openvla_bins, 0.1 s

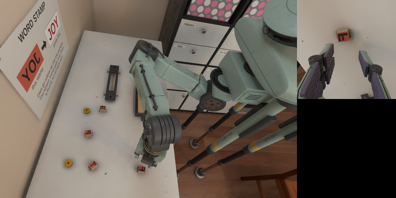R -12 210 577, -19 56 81, -92 -38 5, 44. Base. Camera 658, 18 -57 -80

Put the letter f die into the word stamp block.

128 133 128 129 123 122 93 128 128 128
